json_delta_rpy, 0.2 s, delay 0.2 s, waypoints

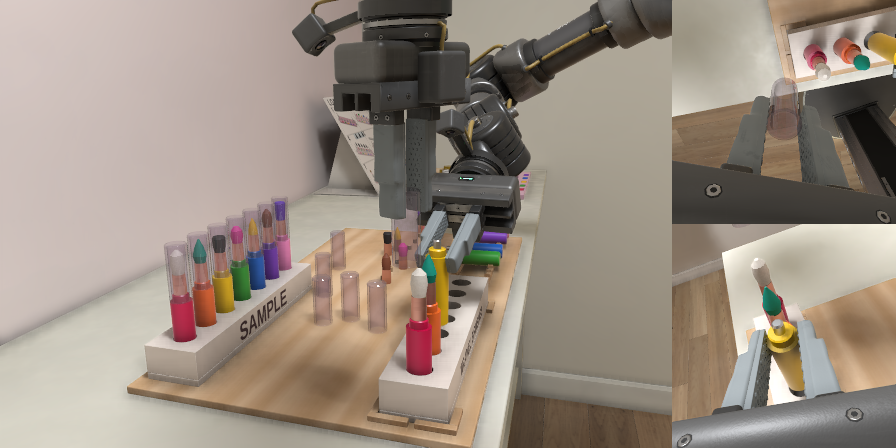R 431 50 132, 31 85 -43, 94 -34 0, 22. L 456 176 218, 0 0 -100, -57 -82 0, 23. Base. Camera 424 650 315, 18 -95 -24, -98 -18 -4

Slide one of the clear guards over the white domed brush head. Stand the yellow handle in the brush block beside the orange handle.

{"right": {"position": {"x": 0.0, "y": 0.0, "z": -30.0}, "rotation": {"roll": 0.0, "pitch": -0.1, "yaw": -0.3}, "grip": 0.11}, "left": {"position": {"x": -7.0, "y": -39.9, "z": -6.0}, "rotation": {"roll": 0.5, "pitch": 0.0, "yaw": 0.0}, "grip": 0.18}}
